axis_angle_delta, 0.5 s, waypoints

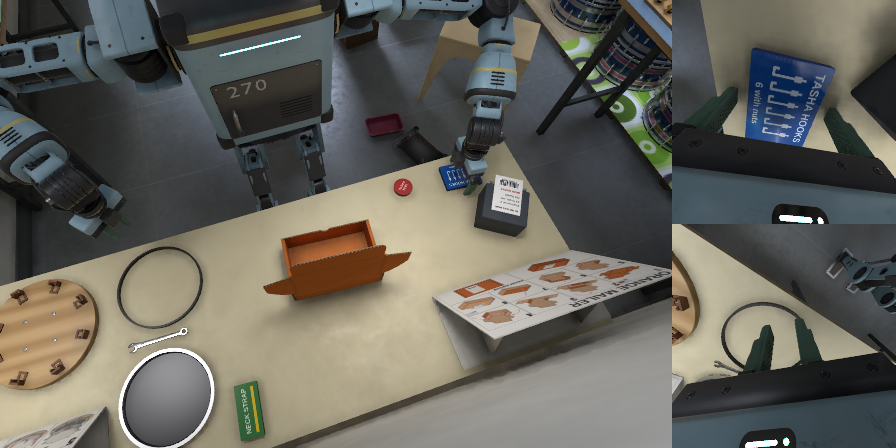R 246 -452 982, 0 0 -100, -70 71 0, 28. L 318 485 853, 1 0 -100, 99 -11 1, 110. Base. Camera 788 -58 1873, -39 12 -91, 31 95 -1

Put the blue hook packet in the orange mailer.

right position: 0.0 0.0 0.0
left position: 0.0 0.0 0.0; gripper: 7.1
base: 0.0 0.0 0.0
